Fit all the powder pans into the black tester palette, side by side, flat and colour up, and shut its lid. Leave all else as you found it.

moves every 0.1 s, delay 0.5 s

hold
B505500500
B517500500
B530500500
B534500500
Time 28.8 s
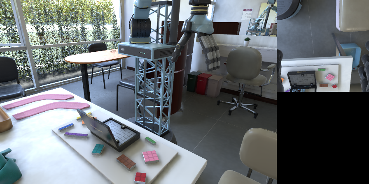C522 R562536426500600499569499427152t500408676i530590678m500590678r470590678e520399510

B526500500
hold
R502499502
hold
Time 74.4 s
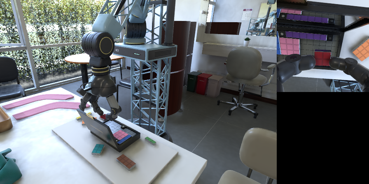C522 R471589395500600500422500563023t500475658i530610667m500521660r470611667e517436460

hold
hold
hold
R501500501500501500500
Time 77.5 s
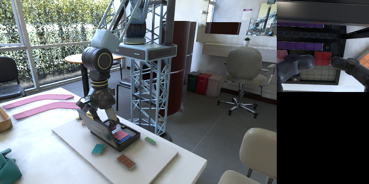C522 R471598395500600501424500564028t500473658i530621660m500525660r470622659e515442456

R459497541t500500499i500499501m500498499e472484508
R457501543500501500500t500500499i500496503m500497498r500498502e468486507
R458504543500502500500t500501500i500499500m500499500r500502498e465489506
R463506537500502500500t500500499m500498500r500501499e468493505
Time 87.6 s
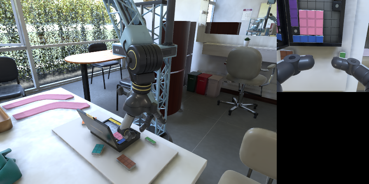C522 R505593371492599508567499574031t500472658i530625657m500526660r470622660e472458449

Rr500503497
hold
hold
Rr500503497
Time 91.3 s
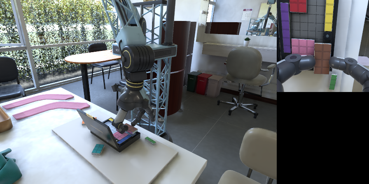C522 R498595389489599509564501577023t500475658i530611668m500521660r470610668e468445456

R500501501
R500504501
R500505501
R499503500
R499501500
R499502500
R499503500
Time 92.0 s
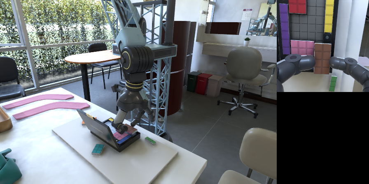C522 R497595389489599509564500577023t500475658i530611668m500521660r470610668e468446456

hold
R500500500
hold
hold
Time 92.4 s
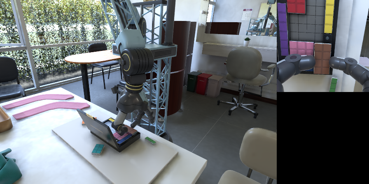C522 R497597389489599509564500577023t500475658i530611668m500521660r470610668e468446456

Rt500502499
Rt500501500m500499500
Rt500499500m500501500
hold
Rt500498500m500502500
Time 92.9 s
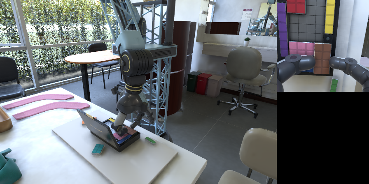C522 R497597389489599509564500577023t500475658i530611668m500521660r470610668e468447455

Ri500506496m500503500r500506496
Rt500499500i500510493r500510493
Ri500510492r500510493
Ri500508494r500508494
R500496500i500504496r500505496
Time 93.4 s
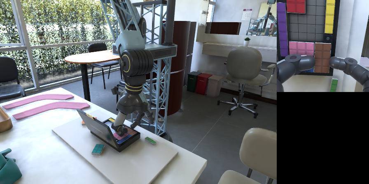C522 R497597389489599509564500577024t500474658i530611668m500522660r470610668e468447455

R501491500t500502500i500505495m500498500r500504497
R510489497t500506500m500495500
R521491493500501500500m500495500
R532496488500502500500m500496500
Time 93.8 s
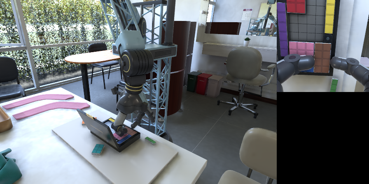C522 R497597389489599509564500577028t500473658i530620661m500524660r470620661e468447456

R537501486500503500500t500500499i500505496m500498499
R535505487500504500500t500500499i500502498m500497498r500498502
R530508490500504500500t500501500i500505495m500499500r500501499
R521508494500503500500t500500499i500504496m500498500r500501499
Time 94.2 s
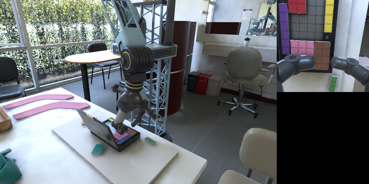C522 R499594388489599509564500577022t500476658i530619662m500522660r470624657e470446456

R513506496500502500500t500501500i500502498m500498500r500499501
R506504498i500503497m500501500r500503498
R502501499
Ri500507494
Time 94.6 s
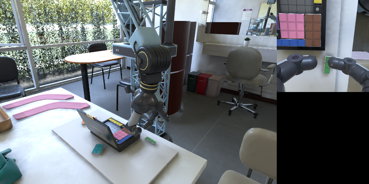C522 R513595383489599510568500573017t500478657i530620661m500518659r470623659e478450451

Rr500502498
hold
R500503500
R500508500
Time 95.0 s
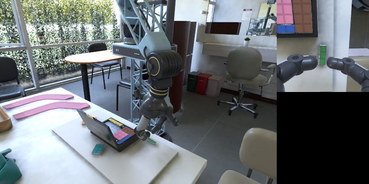C522 R518597382489599510570500572015t500479657i530618663m500517660r470623659e481453449

R500513500r500503497
R500513500
R500511501r500502498
R500507501t500502500i500499501m500497499r500501499
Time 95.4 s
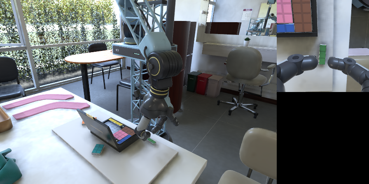C522 R518597382490599510570500572017t500479657i530624658m500519660r470623659e481453450

R500504500t500501500i500500499m500499500r500502498
Rt500504500m500496500r500503497
Rt500504501i500501499m500496501
Rm500496500
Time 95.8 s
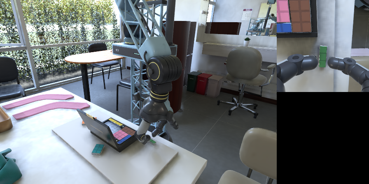C522 R518602382490599510570500572016t500479657i530624657m500519660r470622659e482456448

Rt500504500m500495500
Rt500504500m500495500
Rt500501499i500502498m500497499r500503498
R500500501i500498501m500497497r500499500
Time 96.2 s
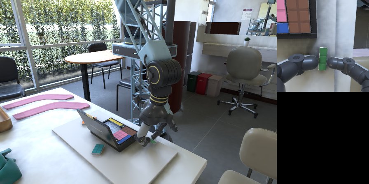C522 R518604382490599510570500572012t500481657i530621660m500516660r470621660e482457448

R500498501i500497503r500498502
R500492500i500497502r500494505
R499487502500506500500i500499500m500498499r500492506
R497485507500518500500i500499501r500495504
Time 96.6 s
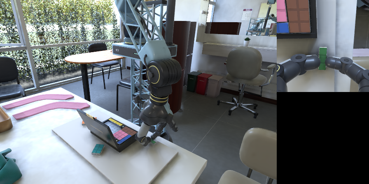C522 R518603382490599510570500572007t500483659i530622659m500514661r470622660e482457448

R495486513500531500500t500502498i500495504r500497502
R494485517500541500500i500494504m500497499r500497502
R493485520500546500500i500498501r500498501
R492486521500549500500t500502499i500499500r500497502
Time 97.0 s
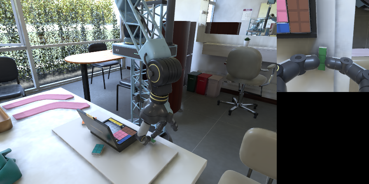C522 R519601382490599510571500570007t500482658i530617663m500513660r470617664e482455449

R491489521501550500500i500498501
R491491521501551500500
R490492520501550500500
R489492520500550500500
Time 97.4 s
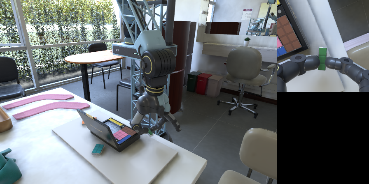C522 R516595388496599513597500525008t500483658i530612667m500514660r470612667e481446453

R488493519500550500500
R488495518501551500500
R488496516501550500500
R486497514501550500500
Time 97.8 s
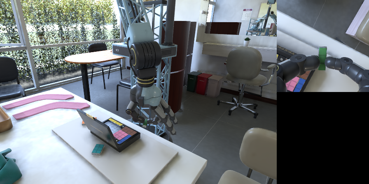C522 R513591396506599512590500456008t500483658i530611667m500514660r470611668e481436459

R484497513500550500500
R483498512500550500500
R482499510500550500500
R481500508500550501500
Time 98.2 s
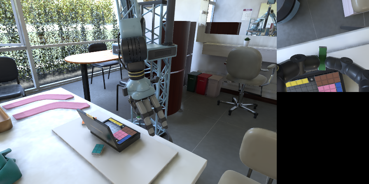C522 R508589403512599506539500408008t500483658i530610668m500514660r470610668e483428466

R479501506500550501500
R478502504501549501500
R475503502501549501500
R473503498500549501500
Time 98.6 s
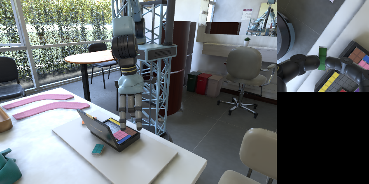C522 R502588408514599496470500405008t500483658i530610668m500514660r470610668e487422471

R471503495500549501500
R469505492500549501500
R467506488500547501500
R466507485500545502500
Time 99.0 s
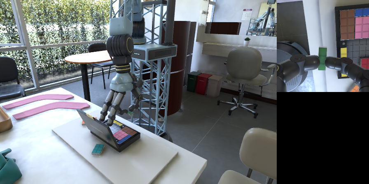C522 R492589409508599489415501447008t500483658i530610668m500514660r470610668e495420472

R466507484500540502500
R470507484500533501500
R476507486500524501500
R483507490500516501500
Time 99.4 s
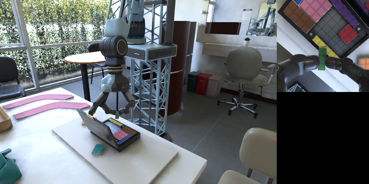C522 R480591406499599486401501513008t500483658i530610668m500514660r470610668e504423469

R491506494500509501500
R495503497
hold
hold
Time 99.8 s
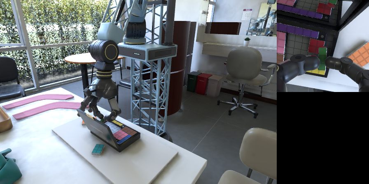C522 R467593400493599489418501558008t500483658i530610668m500514660r470610668e512432463

hold
hold
hold
R500500501
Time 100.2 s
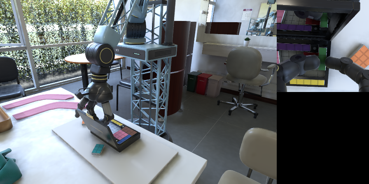C522 R465595398491599490423500564008t500483658i530610668m500514660r470610668e514435461

R499501501
R499502501
R500504501500501500500
R501504500
hold
R500502499
R499502500
